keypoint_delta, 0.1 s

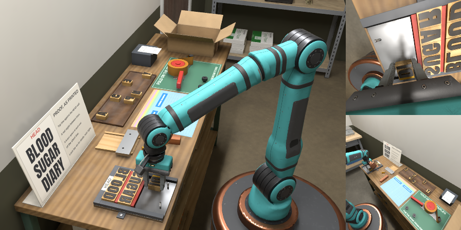R -41 904 897, 0 100 0, -96 0 27, 44. Camera 942, 1 57 82, 100 -2 0

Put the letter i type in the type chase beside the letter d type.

R500502501511500498491500503
